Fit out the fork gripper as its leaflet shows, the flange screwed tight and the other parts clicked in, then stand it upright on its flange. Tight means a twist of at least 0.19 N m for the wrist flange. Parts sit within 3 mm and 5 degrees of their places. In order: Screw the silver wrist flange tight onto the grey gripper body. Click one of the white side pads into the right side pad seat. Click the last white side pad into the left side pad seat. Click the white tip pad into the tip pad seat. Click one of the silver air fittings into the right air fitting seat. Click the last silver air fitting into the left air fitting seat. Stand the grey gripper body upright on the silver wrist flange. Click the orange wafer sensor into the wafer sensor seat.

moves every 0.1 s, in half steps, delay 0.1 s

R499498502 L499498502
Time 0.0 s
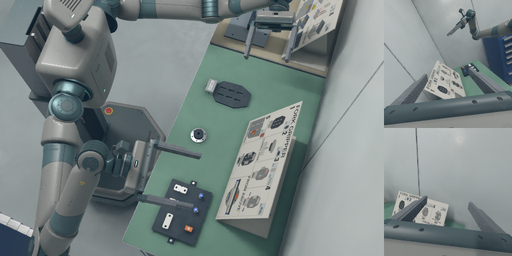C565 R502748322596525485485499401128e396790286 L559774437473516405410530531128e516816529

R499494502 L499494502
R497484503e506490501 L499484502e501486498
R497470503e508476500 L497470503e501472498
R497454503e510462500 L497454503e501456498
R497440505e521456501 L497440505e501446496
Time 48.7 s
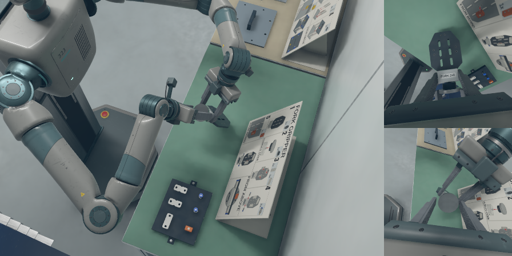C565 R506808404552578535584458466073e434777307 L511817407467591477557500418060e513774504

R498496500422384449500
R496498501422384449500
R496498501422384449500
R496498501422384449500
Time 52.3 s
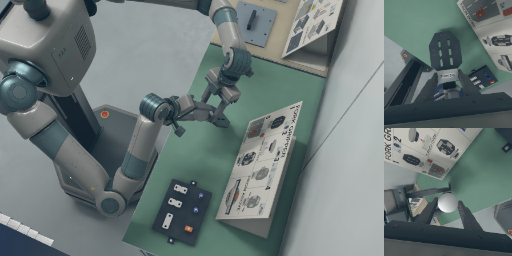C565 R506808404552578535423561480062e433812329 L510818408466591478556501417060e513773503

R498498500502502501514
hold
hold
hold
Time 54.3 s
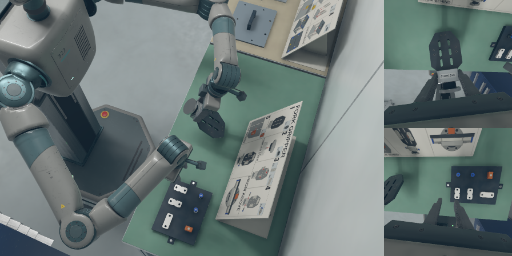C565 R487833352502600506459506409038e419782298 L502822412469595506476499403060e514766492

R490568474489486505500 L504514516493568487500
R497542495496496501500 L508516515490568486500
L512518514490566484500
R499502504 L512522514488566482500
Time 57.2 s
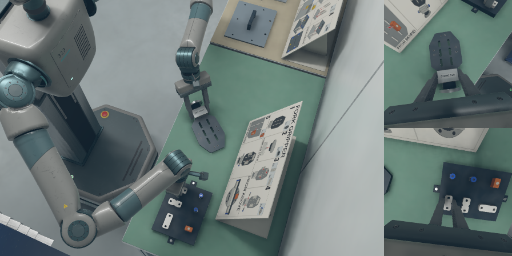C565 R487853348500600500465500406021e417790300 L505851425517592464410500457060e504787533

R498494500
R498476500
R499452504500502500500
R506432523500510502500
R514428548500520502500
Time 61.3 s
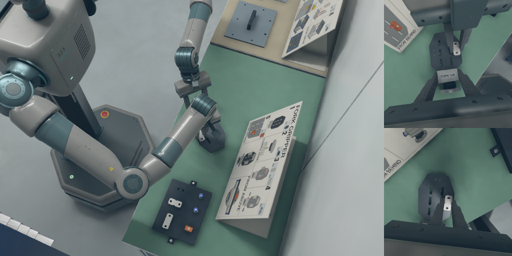C565 R505853402496600507410500457021e451792335 L505851425518592464410501457060e504787533

hold
hold
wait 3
R496498499500500500514
hold
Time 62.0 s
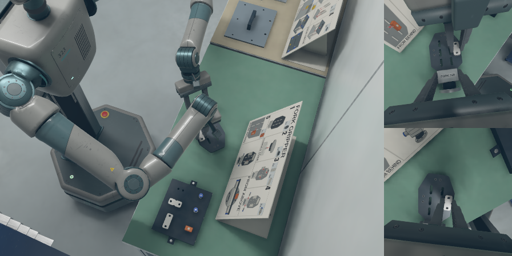C565 R505853402496600507410499457021e451792335 L505851425518592464410500457060e504787533

hold
hold
R498496500 L498496500500500500500
R500478500
R499456496500500500503
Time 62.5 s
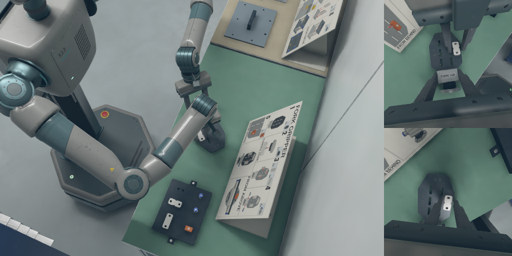C565 R505852402496600507410499457035e451792335 L505851425517592464410500457060e504787533

R495434479500494498500
R485428454498486499500
R470442419498474499500
R460464392498466499500
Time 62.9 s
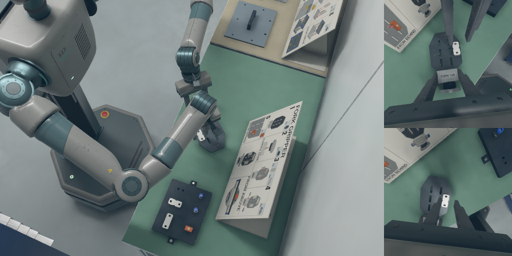C565 R504841396497600505413500450038e450786329 L505851425517592464410500457060e504787533

R451484372498458499500
R449492366497456497500
R447494367497456497500
R447494367497456497500
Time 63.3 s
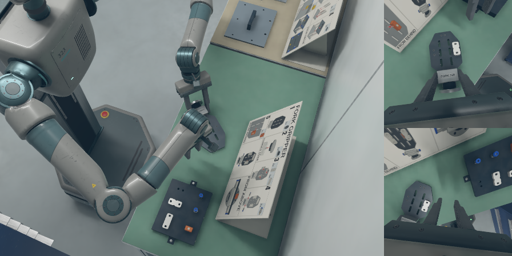C565 R496839373498600503428501430038e437782312 L505851425517592464410500456060e504787533

R450492368498456499500
R450492368498456499500
R450492368497456497500
R450494370497456497500
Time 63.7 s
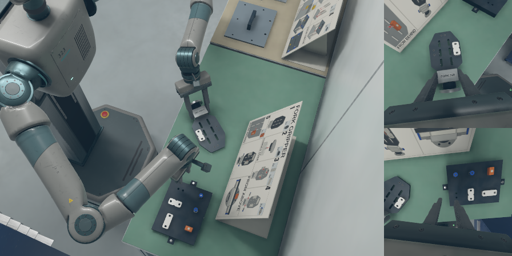C565 R488838350499600501449501414038e421778298 L505851425517592464410500456060e504787533

R459506397497464497500
R471520431498476499500
R486524466
R495516487498496500500
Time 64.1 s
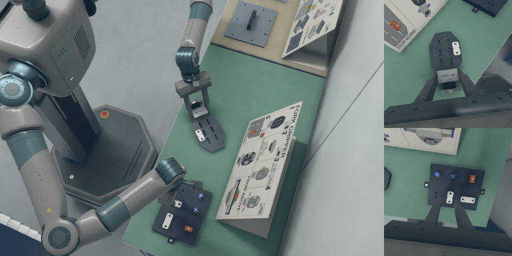C565 R482841335500600500465500406038e409776291 L505851425518592464410500456060e504787533

R498504499
hold
hold
hold
hold
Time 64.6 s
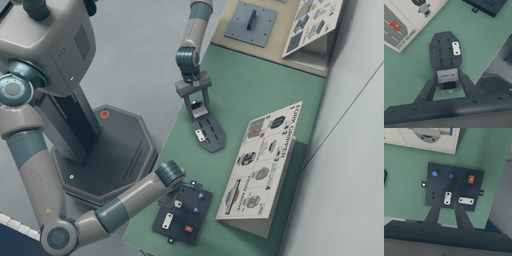C565 R482842335500600500465500406038e409776291 L505851425517592464410500456060e504787533

R499498502
R499498504
hold
R499498504
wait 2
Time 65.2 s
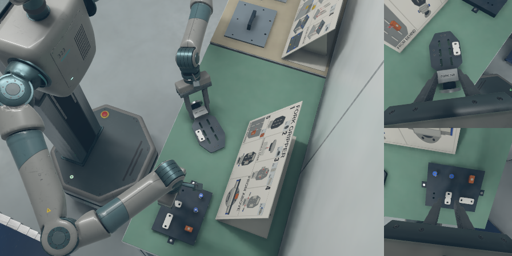C565 R482842335500600500465500406038e409776292 L505851425517592464410500456060e504787533

hold
R498520500
R498542499
R498558499
R500554498
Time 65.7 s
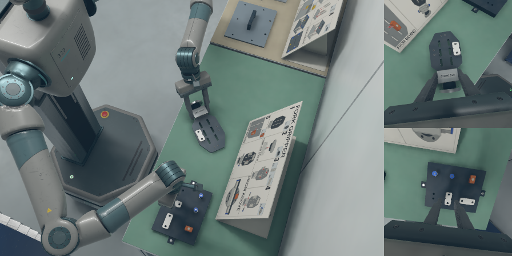C565 R482845335500600500465500406038e409778292 L505851425517592464410500456060e504787533

R498538500
R498520500
hold
R498500500500500500462
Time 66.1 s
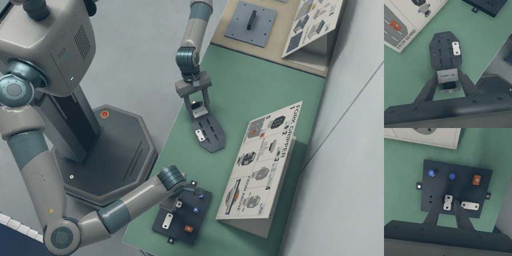C565 R483853335500600500465500406038e408782293 L505851425517592464410500456060e504787533

hold
hold
R499498502
R499494502
R499474502
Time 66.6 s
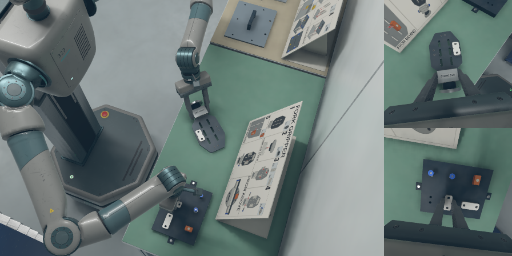C565 R483853335500600500465500406021e409782293 L505851425517592464410500456060e504787533

R501448506
R512430524500506500500
R525430552500514500500e551478516
R543450586502524501500e584492540
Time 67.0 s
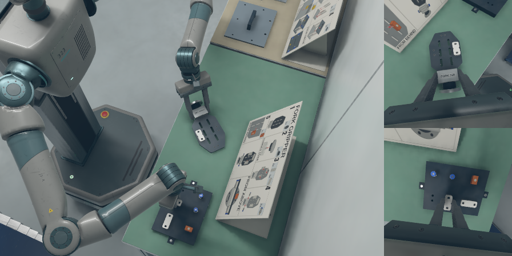C565 R484845337500600500464500407021e412778293 L505851425517592464410500456060e504787533

R557474610503532503500e602504558
R565492624503536503500
R568498628501538504500
R568498630502536501500
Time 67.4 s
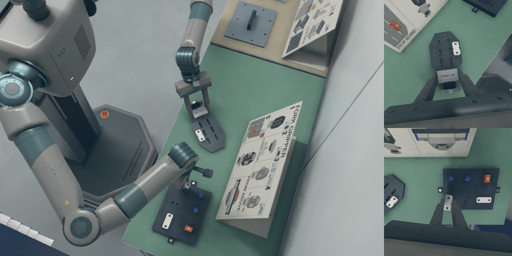C565 R493840355498600502447500415021e430779305 L505851425517592464410500457060e504787533

R568496628502536501500
R566496628502536501500
R566498628502538501500
R566498630502538501500
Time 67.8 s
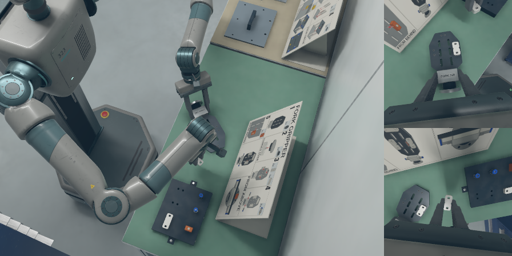C565 R505840377496600503429500429021e446782322 L505851425517592464410500457060e504787533

R568498628502538501500
R568498628502536501500
R564500620502536500500
R549512593502528500500
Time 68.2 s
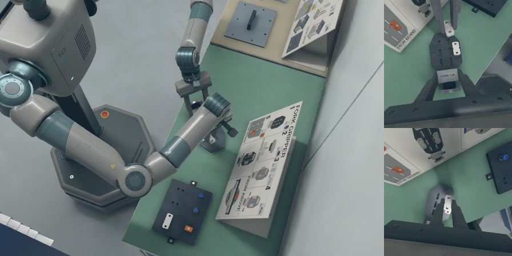C565 R517841400495600506415499447021e459783342 L505851425517592464410500457060e504787533

R531522560501518498500
R512522526
R504512507
R498502500500500500500
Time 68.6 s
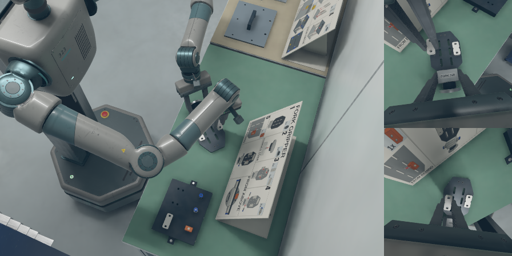C565 R523844410496600506410499456021e462784349 L505851425517592464410500457060e504787533

hold
hold
R498512499
R498528499501500498500
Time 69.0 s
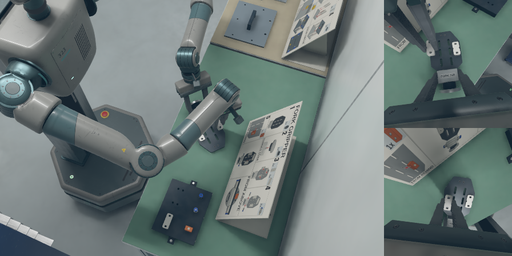C565 R523844411496600506410499456021e462784350 L505851425517592464410500456060e504787533

R498540499
R498538500
R496532501
R496528501
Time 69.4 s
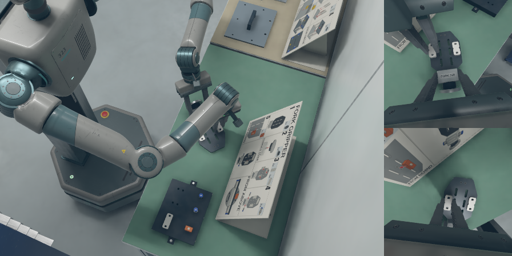C565 R523851411496600507410500456021e461788350 L505851425517592464410500456060e504787533

R496524501
R496524501
hold
hold
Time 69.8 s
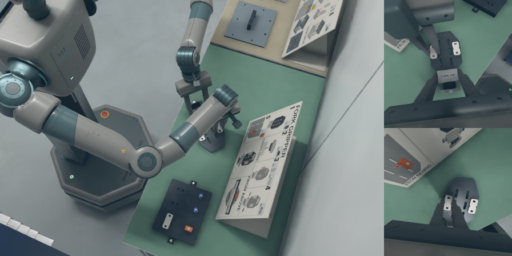C565 R523853411497600507410500456021e461788351 L505851425517592464410499456060e504787533

R496512501
R496502499
R496500499
hold
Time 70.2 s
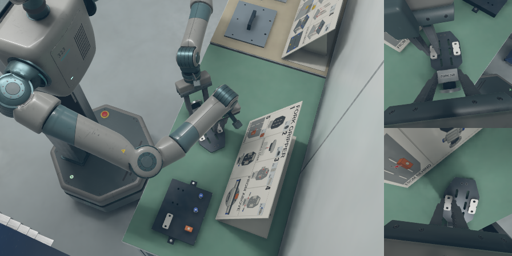C565 R523853411497600507410500456021e461788350 L505851425517592464410500456060e504787533

hold
R496498499
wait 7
R498498499500500500514
hold
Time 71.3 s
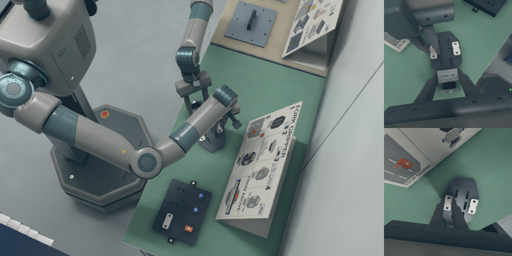C565 R523853411497600507410500456021e460788350 L505851425517592464410500456060e504787533

hold
hold
hold
R498484499
R498464499500500500535
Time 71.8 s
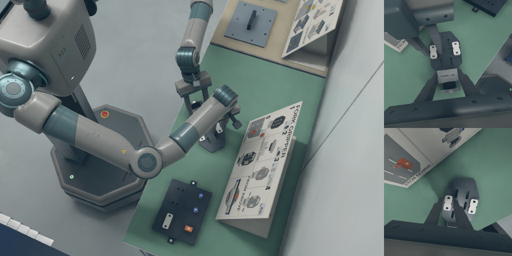C565 R523853411497600507410500456035e461788350 L505851425517592464410500457060e504787533

R492442485500498500500
R483428465500494500500
R468438434500486498500
R451460407498478499500
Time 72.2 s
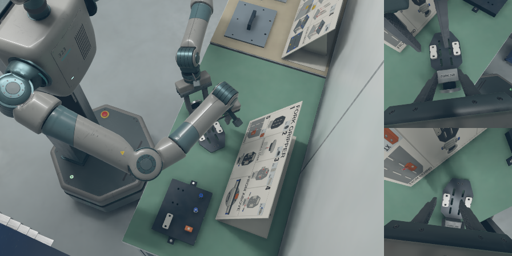C565 R521842406497600507412500453070e460783344 L505851425517592464410500457060e504787533

R438484387498474499500
R432492381498472499500
R432494379498472500500
R432494379498470500500
